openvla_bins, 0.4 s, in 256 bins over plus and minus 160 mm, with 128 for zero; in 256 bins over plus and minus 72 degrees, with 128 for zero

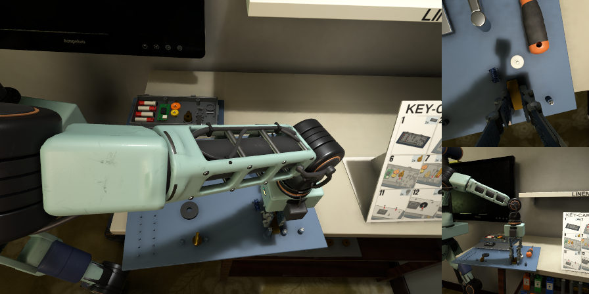R 123 167 601, -3 58 81, 99 -8 9, 20. Base. Camera 613, 3 -59 -81

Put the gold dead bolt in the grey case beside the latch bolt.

128 123 121 128 128 128 29 128 128 128
